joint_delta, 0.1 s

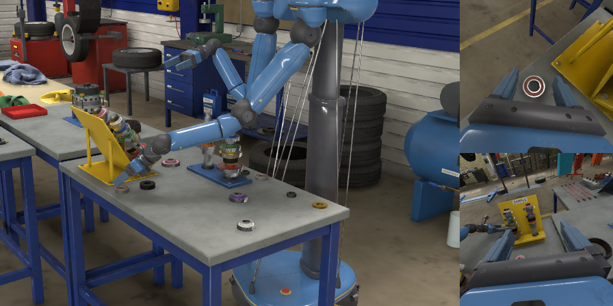R joints 49 3 141 61 -92 148, 459 -357 393, 91 28 -31, 30 -95 0, 94. L joints -2 32 46 34 -39 132, 751 115 50, 64 -37 -67, -51 -86 0, 70. Torso joints 704. Base. Camera 952 2256 815, -27 -92 -30, -96 28 1

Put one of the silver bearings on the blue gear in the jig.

L500502491505506493500 B500500500
